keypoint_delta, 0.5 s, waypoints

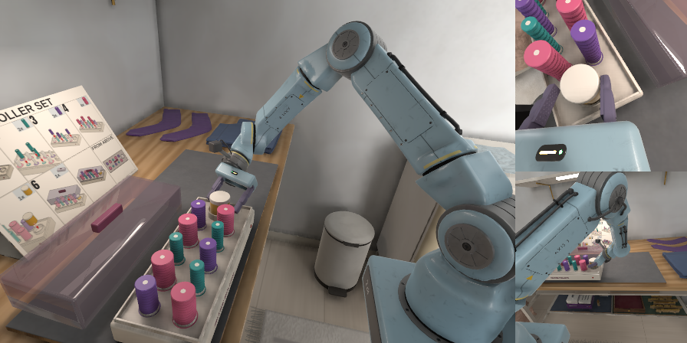R -78 422 602, -46 52 -72, -86 -5 51, 66. Base. Camera 523, 4 50 87, 100 -7 0

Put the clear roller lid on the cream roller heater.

R479428490510516508509517505
